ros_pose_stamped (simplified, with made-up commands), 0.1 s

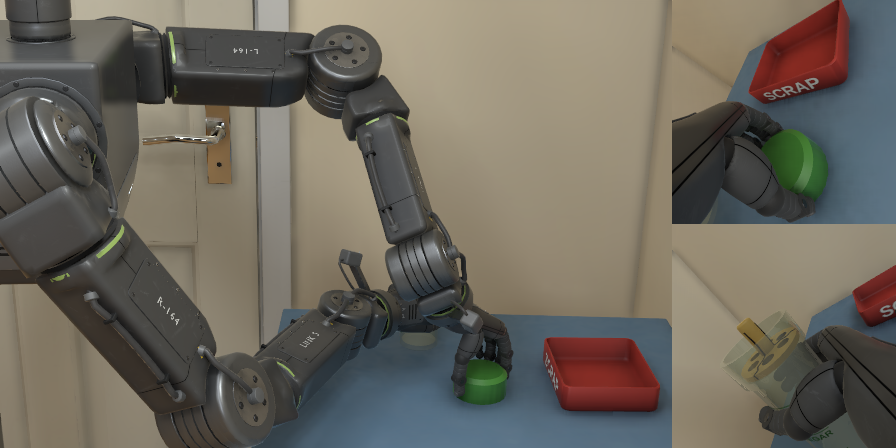R 494 242 897, 17 97 -16, 98 -17 1, 25, tips 13 16 103, 17 55 104, 4 51 104, -10 58 101, -21 67 91. L 545 71 840, 0 1 -100, -82 -58 0, 61, tips 12 -5 105, 18 -79 106, 4 -79 106, -11 -75 102, -24 -76 92. Base. Camera 287 -1091 1466, 6 94 -34, 100 -6 1
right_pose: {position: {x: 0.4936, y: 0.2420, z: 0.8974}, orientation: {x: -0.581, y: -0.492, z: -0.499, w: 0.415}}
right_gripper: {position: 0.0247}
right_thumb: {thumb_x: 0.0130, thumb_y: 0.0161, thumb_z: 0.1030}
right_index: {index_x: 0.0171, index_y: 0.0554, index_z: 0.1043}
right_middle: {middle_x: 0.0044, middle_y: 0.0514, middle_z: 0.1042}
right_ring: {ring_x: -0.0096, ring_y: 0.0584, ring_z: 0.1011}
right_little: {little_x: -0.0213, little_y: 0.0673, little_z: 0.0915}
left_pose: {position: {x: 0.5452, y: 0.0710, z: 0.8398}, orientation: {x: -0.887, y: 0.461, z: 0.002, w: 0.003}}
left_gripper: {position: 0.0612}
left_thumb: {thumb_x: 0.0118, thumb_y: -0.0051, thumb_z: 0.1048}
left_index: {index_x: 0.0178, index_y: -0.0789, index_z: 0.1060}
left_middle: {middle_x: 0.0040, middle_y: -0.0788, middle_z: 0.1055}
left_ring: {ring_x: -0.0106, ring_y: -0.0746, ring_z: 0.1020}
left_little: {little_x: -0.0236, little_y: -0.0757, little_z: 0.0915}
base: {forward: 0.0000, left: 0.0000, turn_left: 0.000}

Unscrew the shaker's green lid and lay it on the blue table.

right_pose: {position: {x: 0.4939, y: 0.2412, z: 0.8928}, orientation: {x: -0.582, y: -0.490, z: -0.498, w: 0.416}}
right_gripper: {position: 0.0093}
right_thumb: {thumb_x: 0.0114, thumb_y: 0.0403, thumb_z: 0.0978}
right_index: {index_x: 0.0165, index_y: 0.0392, index_z: 0.0993}
right_middle: {middle_x: 0.0043, middle_y: 0.0461, middle_z: 0.1019}
right_ring: {ring_x: -0.0099, ring_y: 0.0531, ring_z: 0.0998}
right_little: {little_x: -0.0233, little_y: 0.0653, little_z: 0.0914}
left_pose: {position: {x: 0.5451, y: 0.0722, z: 0.8382}, orientation: {x: -0.881, y: 0.472, z: 0.002, w: 0.003}}
left_gripper: {position: 0.0467}
left_thumb: {thumb_x: 0.0118, thumb_y: -0.0081, thumb_z: 0.1048}
left_index: {index_x: 0.0178, index_y: -0.0779, index_z: 0.1060}
left_middle: {middle_x: 0.0040, middle_y: -0.0778, middle_z: 0.1055}
left_ring: {ring_x: -0.0106, ring_y: -0.0742, ring_z: 0.1020}
left_little: {little_x: -0.0236, little_y: -0.0758, little_z: 0.0918}
base: {forward: 0.0001, left: 0.0000, turn_left: 0.000}
